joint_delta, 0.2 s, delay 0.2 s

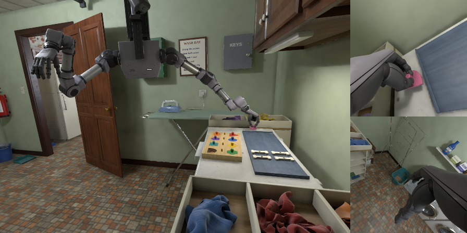R joints 36 42 127 48 -115 26, 486 -387 488, 0 0 -100, 100 0 0, 96, tips 15 -12 123, 26 105 124, 5 106 125, -16 106 122, -40 102 103. L joints -34 57 55 25 -25 89, 133 830 50, 0 1 -100, -17 -99 -1, 6, tips 15 -38 123, 21 -59 125, 5 -60 124, -11 -40 60, -27 -38 55. Torso joints 792. Base. Camera 1419 128 460, -97 7 -22, 8 100 -5

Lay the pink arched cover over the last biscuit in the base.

R500500501500500500500 L295636754392379834494t502479491i499512496m500512494r500499497l500499498 B500500500
